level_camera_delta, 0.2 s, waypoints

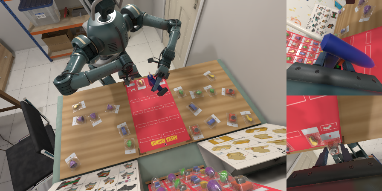R -129 746 575, -7 97 23, -96 0 -28, 40. L 29 668 441, -41 37 -83, -15 87 46, 44. Base. Camera 1661, -4 86 51, 100 5 0

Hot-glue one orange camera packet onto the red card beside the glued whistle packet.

R504500505501504500499 L500499500500500500497 B500500500
